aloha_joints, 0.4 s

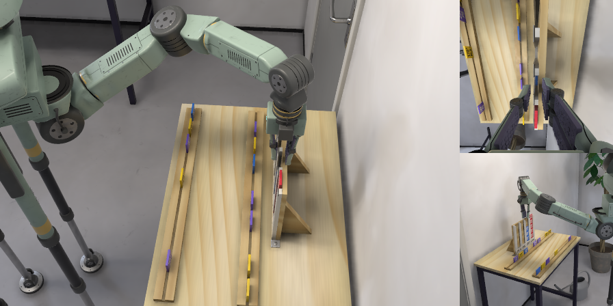R joints -11 115 85 76 67 100 -135, 717 -284 241, 0 0 -100, 92 -38 0, 20. Torso joints 618. Base. Camera 368 -939 1156, 20 59 -78, 95 -32 0
[-0.198, 2.002, 1.487, 1.320, 1.166, 1.747, -2.353, 0.17, 0.618, 0.000, 0.000, 0.000]

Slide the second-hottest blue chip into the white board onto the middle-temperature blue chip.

[-0.351, 2.028, 1.418, 1.505, 1.117, 1.735, -2.404, 0.17, 0.618, 0.000, 0.000, 0.000]
